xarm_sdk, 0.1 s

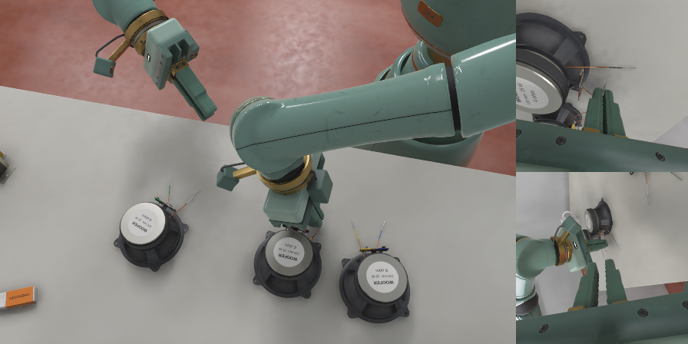R 628 10 118, -12 90 -41, 14 -40 -91, 11. L 565 210 27, -24 26 -93, -76 -65 1, 2. Camera 760 391 631, -24 -42 -87, -85 53 -3
right.set_servo_cartesian([627.8, 10.0, 117.7, -114.5, -4.3, 9.6])
right.set_gripper_position(85)
left.set_servo_cartesian([564.7, 209.6, 27.2, 179.5, 20.8, -49.5])
left.set_gripper_position(13)

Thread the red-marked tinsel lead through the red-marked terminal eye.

right.set_servo_cartesian([627.8, 10.2, 117.8, -114.5, -4.3, 9.6])
left.set_servo_cartesian([564.3, 212.0, 27.7, 179.6, 18.8, -41.9])
left.set_gripper_position(44)
